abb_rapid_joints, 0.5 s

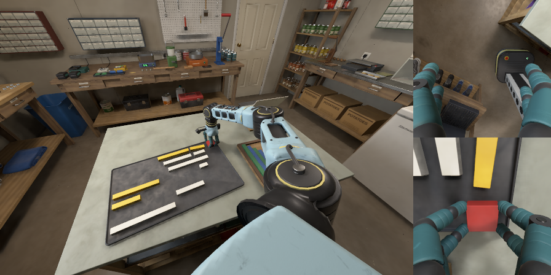R joints 70 64 -88 59 90 -72 19, 498 -520 34, 0 0 -100, 92 -40 0, 38, tips 19 -27 130, 19 28 131, -19 27 131, -19 -27 131. L joints 71 82 -46 108 -84 114 -64, 393 411 303, 0 0 -100, 0 -100 0, 112, tips 19 66 131, 19 -66 131, -19 -66 131, -19 66 131. Torso joints 728. Base. Head -47 42. Camera 110 -62 615, 50 -55 -67, -73 -68 0
T_ROB_R: MoveAbsJ [70.5,63.5,-87.9,59.2,90.4,-72.2,19.0], vmax, fine, tool0;
T_ROB_R: g_MoveTo 38.2;
T_ROB_R: Set_thumb [18.8,-26.7,130.3];
T_ROB_R: Set_index [18.6,27.7,130.8];
T_ROB_R: Set_middle [-18.6,27.3,130.7];
T_ROB_R: Set_ring [-18.6,-27.1,130.9];
T_ROB_L: MoveAbsJ [71.2,82.4,-46.4,107.8,-84.4,114.4,-64.3], vmax, fine, tool0;
T_ROB_L: g_MoveTo 111.7;
T_ROB_L: Set_thumb [18.6,66.1,131.0];
T_ROB_L: Set_index [18.6,-66.1,131.0];
T_ROB_L: Set_middle [-18.6,-66.1,131.0];
T_ROB_L: Set_ring [-18.6,66.1,131.0];
Set_torso [727.7];
Set_base [0.0,0.0,0.0];
Set_head [-47.3,42.0];

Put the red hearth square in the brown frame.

T_ROB_R: MoveAbsJ [71.6,81.8,-85.8,76.8,90.5,-75.5,20.0], vmax, fine, tool0;
T_ROB_R: g_MoveTo 23.4;
T_ROB_R: Set_thumb [18.8,-14.9,126.9];
T_ROB_R: Set_index [18.6,8.6,125.1];
T_ROB_R: Set_middle [-18.6,9.3,125.0];
T_ROB_R: Set_ring [-18.6,-8.3,125.3];
